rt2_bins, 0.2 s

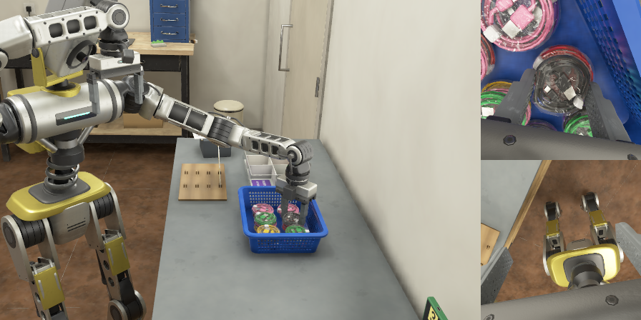R 278 22 419, 0 0 -100, 0 -100 0, 110. L 535 430 46, -1 0 -100, 100 8 -1, 52. Base. Camera 1290 -627 805, -62 67 -41, 72 69 4

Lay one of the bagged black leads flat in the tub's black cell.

0 128 128 128 128 128 128 0 125 131 153 128 128 128 134 128 128 128
